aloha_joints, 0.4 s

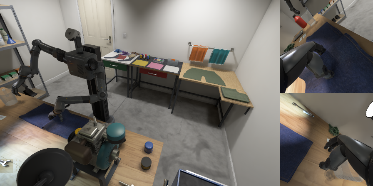R joints 91 107 -115 135 45 -43 73, 507 -329 184, -1 -1 -100, 100 -8 -1, 51, tips 17 13 123, 27 80 125, 6 80 124, -16 80 121. L joints 27 35 -39 102 69 -69 -43, 508 57 17, 1 0 -100, -5 100 0, 65, tips 16 -6 124, 27 -87 125, 6 -88 124, -16 -86 121. Torso joints 673. Base. Camera 1014 1047 956, -76 -30 -57, -40 91 6
[0.471, 0.617, -0.689, 1.775, 1.200, -1.204, -0.749, 0.68, 0.016, -0.006, 0.124, 0.027, -0.087, 0.125, 0.006, -0.088, 0.124, -0.016, -0.086, 0.121, 1.593, 1.861, -2.007, 2.355, 0.788, -0.744, 1.280, 0.53, 0.017, 0.013, 0.123, 0.027, 0.080, 0.125, 0.006, 0.080, 0.124, -0.016, 0.080, 0.121, 0.673, 0.000, 0.000, 0.000]

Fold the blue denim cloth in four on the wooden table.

[0.473, 0.614, -0.696, 1.764, 1.195, -1.204, -0.752, 0.21, 0.019, -0.038, 0.119, 0.026, -0.068, 0.123, 0.006, -0.076, 0.123, -0.015, -0.080, 0.121, 1.594, 1.857, -2.006, 2.353, 0.790, -0.746, 1.281, 0.53, 0.017, 0.013, 0.123, 0.027, 0.080, 0.125, 0.006, 0.080, 0.124, -0.016, 0.080, 0.121, 0.673, 0.000, 0.000, -0.001]
